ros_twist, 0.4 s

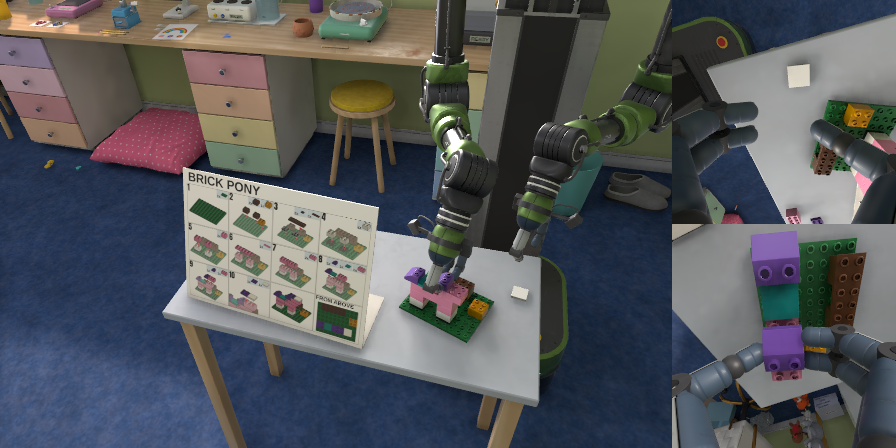R 533 -134 98, -2 2 -100, -94 33 3, 27, tips 0 -23 129, 12 22 130, -12 22 130. L 406 12 103, -1 0 -100, 94 -34 0, 43, tips 0 31 130, 12 -29 131, -12 -29 131. Base. Camera 1244 -96 848, -72 -26 -65, -30 95 -5

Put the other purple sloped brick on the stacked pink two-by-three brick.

right_twist: {linear: {x: -0.001, y: 0.000, z: 0.044}, angular: {x: 0.00, y: 0.00, z: 0.00}}
right_gripper: {position: 0.030}
right_thumb: {thumb_x: 0.000, thumb_y: -0.007, thumb_z: 0.001}
right_index: {index_x: 0.000, index_y: -0.003, index_z: 0.003}
right_middle: {middle_x: 0.000, middle_y: 0.008, middle_z: 0.003}
left_twist: {linear: {x: 0.000, y: 0.000, z: 0.000}, angular: {x: 0.00, y: 0.00, z: 0.00}}
left_gripper: {position: 0.043}
left_thumb: {thumb_x: 0.000, thumb_y: 0.000, thumb_z: 0.000}
left_index: {index_x: 0.000, index_y: 0.000, index_z: 0.000}
left_middle: {middle_x: 0.000, middle_y: 0.000, middle_z: 0.000}
cmd_vel: {linear: {x: 0.000, y: 0.000}, angular: {z: 0.000}}
